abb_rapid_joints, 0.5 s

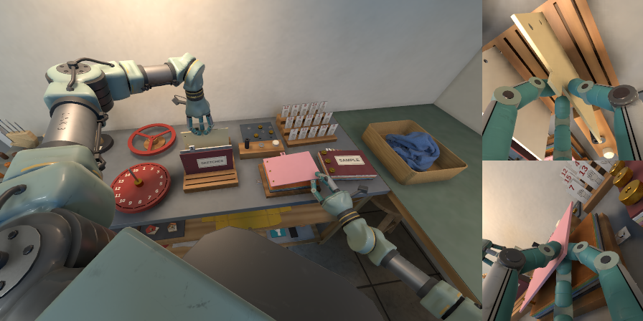R joints 41 34 -78 87 -101 -24 -19, 584 -22 73, 68 73 1, 5 -2 -100, 0, tips 0 -9 146, 5 4 146, -5 5 146. L joints 96 57 -106 77 -113 95 27, 538 446 144, 0 0 -100, 80 60 0, 12, tips 0 16 145, 12 -7 145, -11 -7 145. Torso joints 352. Base. Head 28 48. Camera 95 38 624, 59 31 -75, 46 -89 0
T_ROB_R: MoveAbsJ [40.7,33.6,-77.9,86.6,-100.7,-24.0,-19.3], vmax, fine, tool0;
T_ROB_R: g_MoveTo 0.0;
T_ROB_R: Set_thumb [0.0,-9.3,146.1];
T_ROB_R: Set_index [4.7,4.1,146.0];
T_ROB_R: Set_middle [-5.0,4.6,145.9];
T_ROB_L: MoveAbsJ [95.7,56.7,-106.0,76.8,-113.4,95.4,27.2], vmax, fine, tool0;
T_ROB_L: g_MoveTo 12.4;
T_ROB_L: Set_thumb [0.0,15.7,145.5];
T_ROB_L: Set_index [11.7,-6.9,145.0];
T_ROB_L: Set_middle [-11.3,-6.8,145.2];
Set_torso [351.7];
Set_base [0.0,0.0,0.0];
Set_head [27.7,48.4];

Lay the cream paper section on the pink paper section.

T_ROB_R: MoveAbsJ [40.8,33.1,-79.3,84.8,-102.0,-25.6,-16.9], vmax, fine, tool0;
T_ROB_R: g_MoveTo 37.9;
T_ROB_R: Set_thumb [0.0,19.0,126.6];
T_ROB_R: Set_index [-28.2,-15.9,114.5];
T_ROB_R: Set_middle [26.1,-14.8,114.8];
T_ROB_L: MoveAbsJ [95.2,56.7,-105.9,76.8,-113.4,95.0,27.5], vmax, fine, tool0;
T_ROB_L: g_MoveTo 19.8;
T_ROB_L: Set_thumb [0.0,17.9,146.3];
T_ROB_L: Set_index [15.8,-8.9,147.0];
T_ROB_L: Set_middle [-15.8,-9.2,146.3];
Set_base [-0.1,0.1,0.0];
Set_head [27.6,48.4];
